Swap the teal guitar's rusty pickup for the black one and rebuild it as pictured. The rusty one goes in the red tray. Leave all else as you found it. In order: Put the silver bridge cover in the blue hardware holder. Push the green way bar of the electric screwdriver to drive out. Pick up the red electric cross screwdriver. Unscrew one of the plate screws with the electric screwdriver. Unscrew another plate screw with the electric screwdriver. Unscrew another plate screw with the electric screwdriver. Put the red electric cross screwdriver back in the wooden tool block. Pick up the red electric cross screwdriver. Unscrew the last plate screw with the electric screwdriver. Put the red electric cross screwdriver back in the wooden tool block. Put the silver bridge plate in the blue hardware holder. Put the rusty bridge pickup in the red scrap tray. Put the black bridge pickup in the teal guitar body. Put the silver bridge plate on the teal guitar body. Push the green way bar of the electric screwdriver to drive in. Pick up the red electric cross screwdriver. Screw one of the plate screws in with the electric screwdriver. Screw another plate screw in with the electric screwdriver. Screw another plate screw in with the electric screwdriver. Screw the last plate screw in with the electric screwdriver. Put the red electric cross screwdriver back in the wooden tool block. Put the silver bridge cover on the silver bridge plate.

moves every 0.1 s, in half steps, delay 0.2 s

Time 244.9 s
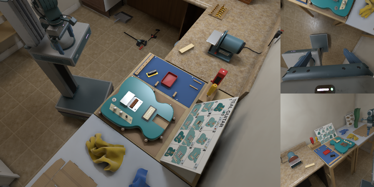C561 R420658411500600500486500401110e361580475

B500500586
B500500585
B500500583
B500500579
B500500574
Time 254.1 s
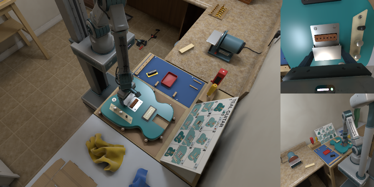C561 R486737375500600500441500419090e476600416

R504470501
R510474501
R522478505
R547486508
R573492512
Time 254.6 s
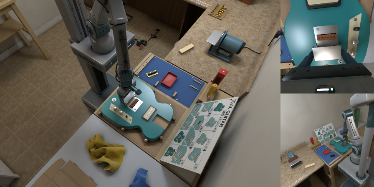C561 R488730376500600500441500419090e475596422

R597500515
R609504517
R615504518
R615504518
R614506520
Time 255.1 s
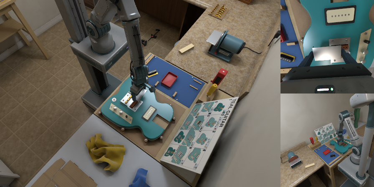C561 R510729379499600500441500419090e488600426

R614508520
R615508518
R615506518
R615506518e560544520
R614508520
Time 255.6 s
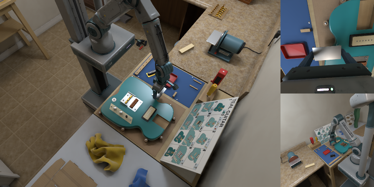C561 R540731384499600500441500419090e503609431

R614512520
R609514517
R589524514
R567534511
R539538507
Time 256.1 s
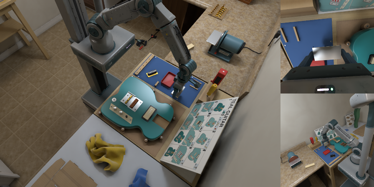C561 R570734388499600500441500419090e517623434

R518536502
R504536499
R500536498
R500536500
R500532500
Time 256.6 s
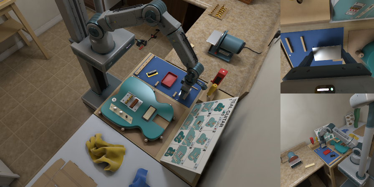C561 R577744390500600500441500419090e522632433

R498520500
hold
hold
R500502500500500500516
hold
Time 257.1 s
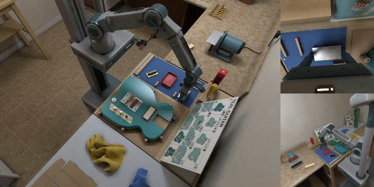C561 R577749390500600500441500419090e523635432

hold
hold
hold
hold
R500480500
R500456500
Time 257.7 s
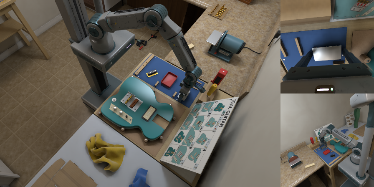C561 R577749390500600500441500419106e523635432

R509434509495500493500
R517428521490500486460
R528436534485500480500
R535452541481500475500
R539462544480500471500
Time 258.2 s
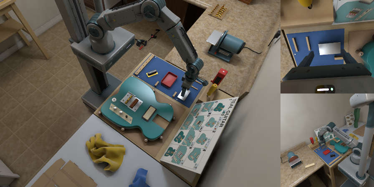C561 R581733395511599492441500419066e518623439

R539464544480498471500
R539464544480500471500
R539462544480500471500
R543462542480500471500
R546464536479500473500
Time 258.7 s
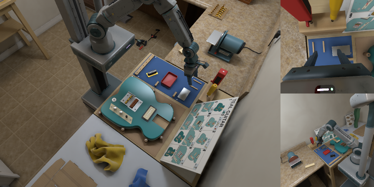C561 R591724405534591476442500419066e514612454

R558470516483500476500
R569476497486500482500
R559486482493500489500
R541494481
R518498484
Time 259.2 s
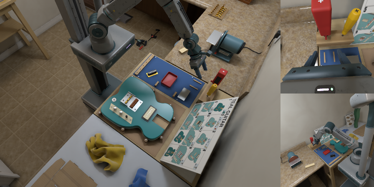C561 R606717408550579464442500419066e517615464

hold
R500500500
hold
hold
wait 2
R505510497497500495460
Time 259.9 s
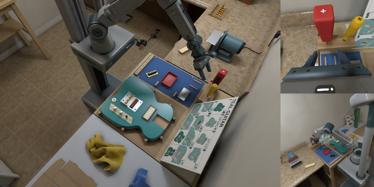C561 R608717406550579465442500419066e518616462

R509520491493500493460
R512528489491500491460
R512526489493500489474
R509524491493500491500
R510520489495500493500
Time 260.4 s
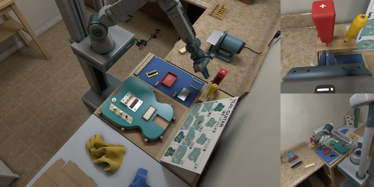C561 R610722404555574461442500419000e521620462

R513512492497500495500
R514504490
R514498490
R511498491
R511500491
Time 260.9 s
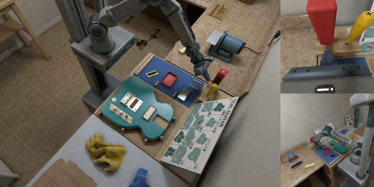C561 R613725402557571459442500419000e524625461

R513500492
R509500493
R503500496
hold
hold
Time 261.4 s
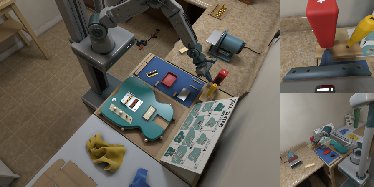C561 R616725400557571459442500419000e525626460

R491484505503500505540
R486468510509500511540
R491462507515500520540
R502468498521500527526
R509472493522500531500
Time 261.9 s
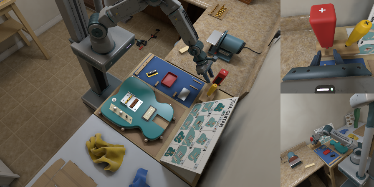C561 R614719401550579464442500419066e522622459

R509472491522500533500e514530468
R518474486520500529500
R529480478515500522500
R534490474509500511500
R531496478503500505500
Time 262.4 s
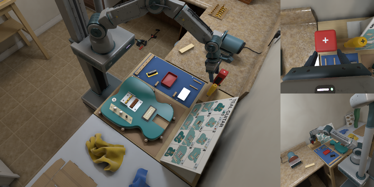C561 R618713398530593478442499419066e526631449

R520498487
hold
hold
R500498502500500500460
R500498500500500500460
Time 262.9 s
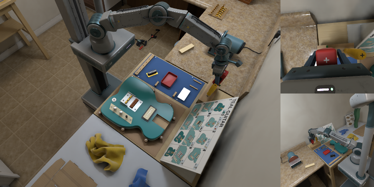C561 R623712395527594480441499419066e529639445

R500500500500500500460
R500500500500500500460
R500500500500500500490
R500500500500500500490
R500500500500500500490
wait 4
R498476500
R498452500
R498418500
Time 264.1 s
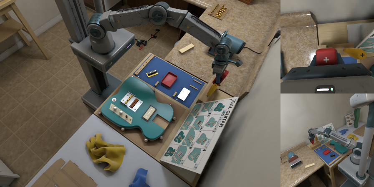C561 R623712395527594480441499419042e529639445

R496412501
R476422517500500498500
R451444532
R421466546
R406482540
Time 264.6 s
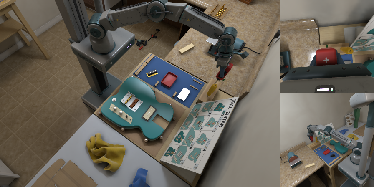C561 R620695397528594480442500419041e523626448

R397492516
R392494491
R393498471e437440504
R394500461
R397500458
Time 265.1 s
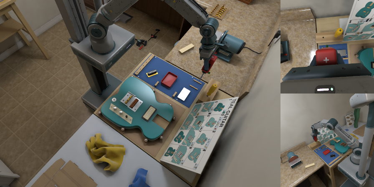C561 R595691402528594480442500419042e505603455

R397498456498502500500
R397498458
R396498460
R397498458
R397500458500500500500
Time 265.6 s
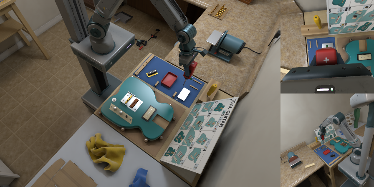C561 R567691391528593479441500419042e489593451

R397500458
R396498460
R397498458
R399500458500500500500
R399500458
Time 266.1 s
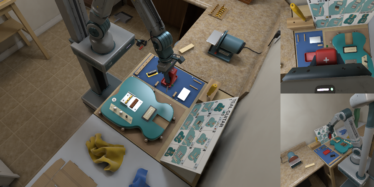C561 R540691380529593479441500419042e474586447

R399500458498500500500
R402508463
R413518468
R444530482
R473532494
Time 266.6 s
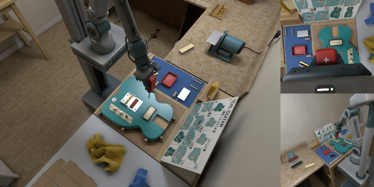C561 R514693369529593478441499419042e464584443

R490522501
hold
hold
R500498500
hold
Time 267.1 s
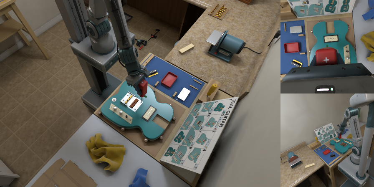C561 R508698368529593478441499419042e464585441

hold
hold
R495500505
R491504509
R491504509500500498500
R495504505
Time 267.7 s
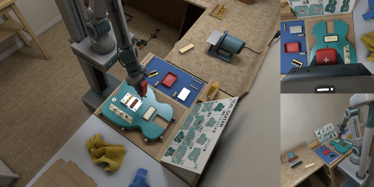C561 R508699368529593478441499419042e464585441

R498508502
R500512502
R500512500
R500516500
R500518500
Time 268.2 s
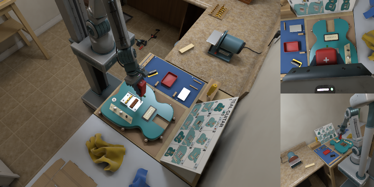C561 R507701369530593478441500419042e463585440

hold
R502518498
hold
R506518499
R506518501
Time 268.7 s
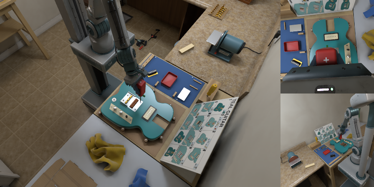C561 R506700369529593478441499419042e464585440

R504518501502500500500
hold
hold
hold
hold
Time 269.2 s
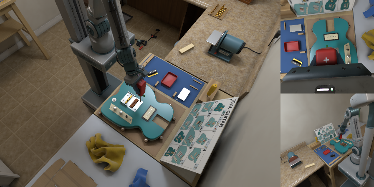C561 R506700369529593478441499419042e463585440

R502518500
R504512499
R506512499
R504510501
hold
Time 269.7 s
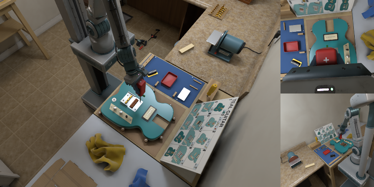C561 R507699369529593477441498419042e463585441

hold
hold
hold
hold
R499496492
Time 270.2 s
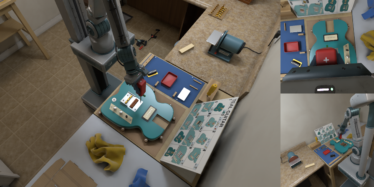C561 R507698369530593478441500419042e463585441

R496482483
R478480457502500500500
R460490438
R465508443502500500500
R481518463
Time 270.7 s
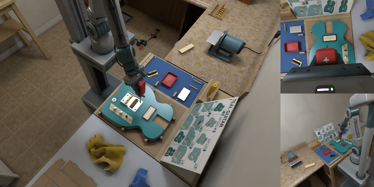C561 R504696363529593479441500419042e463585438

R492514487
hold
hold
hold
hold
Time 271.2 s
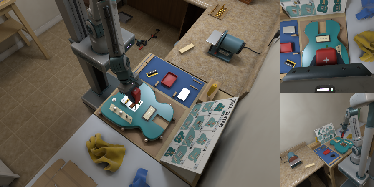C561 R500699357529594479441500419042e464587434

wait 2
R495502503
R493506505
R495510503
R498512502
R500514500
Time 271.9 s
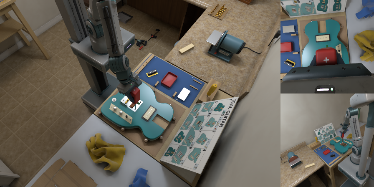C561 R499700357529594479441500419042e463587433

R500512500
R500514500e511506495
hold
R502514500
hold
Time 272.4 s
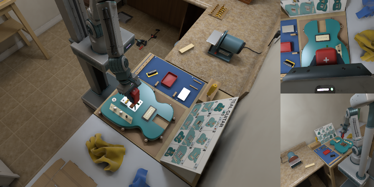C561 R498701357529593479441500419042e464588433

R502514500
R502514500
R502514500
hold
hold
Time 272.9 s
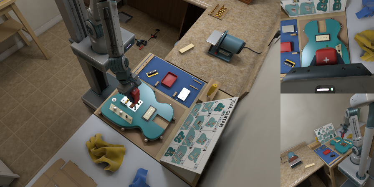C561 R499701357529593479441500419042e464587433

hold
hold
R502514500
R502512500
R502512500
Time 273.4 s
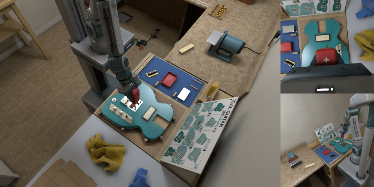C561 R498700357529593479441500419042e464587434

R502512500
R502512500
R502512500
R502512500
R502512500
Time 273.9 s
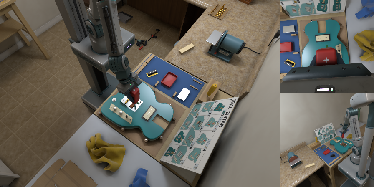C561 R498699357529593479441500419042e464587434

R502512500
R502512500
hold
hold
R502514500
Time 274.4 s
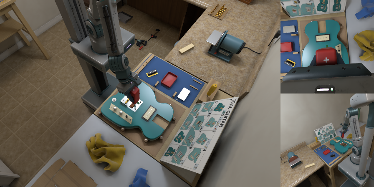C561 R498699357529593479441500419042e464587434

hold
hold
R498494502
R491478509
R466476528
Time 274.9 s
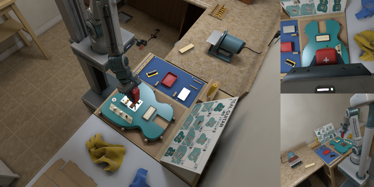C561 R498699357529593479441500419042e463587435

R441486551
R427498559
R432502555
R450512540
R472518525
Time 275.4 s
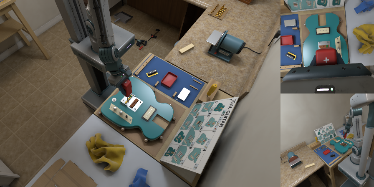C561 R485696369529593479441500419042e453582445

R489514509
R498506502
hold
hold
hold
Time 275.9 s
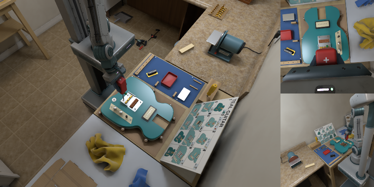C561 R481699372528594479441500419042e452582446

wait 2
R497502504
R495506503
R495510503
R496512499
R498512500
R500512500
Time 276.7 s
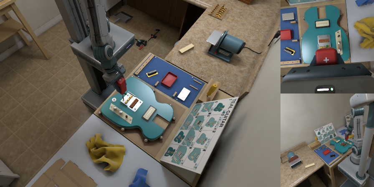C561 R480701372528594479441500419042e453582445

R502512500
hold
hold
hold
hold
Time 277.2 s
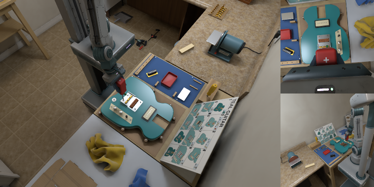C561 R480701372529594479441500419042e453582444

hold
hold
R502510500500500500500
hold
R502510500
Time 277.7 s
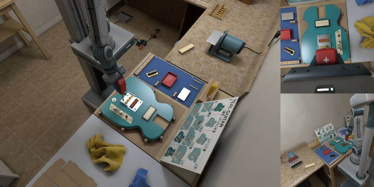C561 R480701372529593479441500419042e453582444

R502510500
R502510500
R502510500
R502510500
R502510500
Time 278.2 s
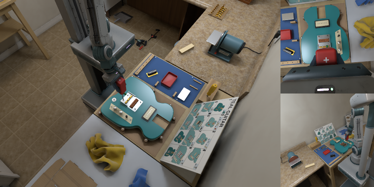C561 R480700372529593479441500420042e452582445

R502510500
R502510500
R502510500
R502510500
hold
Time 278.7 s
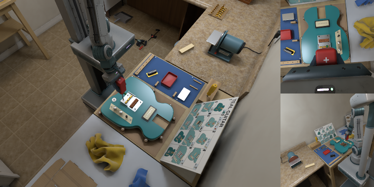C561 R480700372529593479441500419042e452582445

R502510500
hold
R502510500
hold
hold
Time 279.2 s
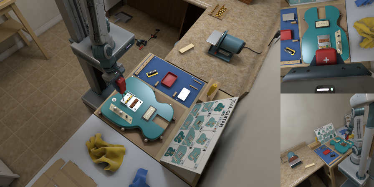C561 R480699372529593479441500420042e452582446

hold
hold
hold
R504496503
R509480509
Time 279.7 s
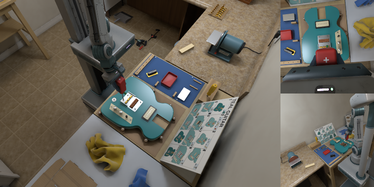C561 R480699372529593479441500420042e452582446

R525478528
R538488548
R533508541
R519518523
R509514509
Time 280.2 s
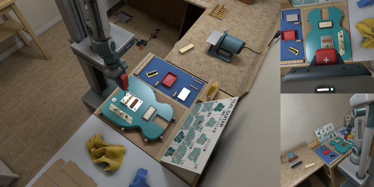C561 R486696379529593479441500419042e449581452

hold
hold
R498498500
hold
hold
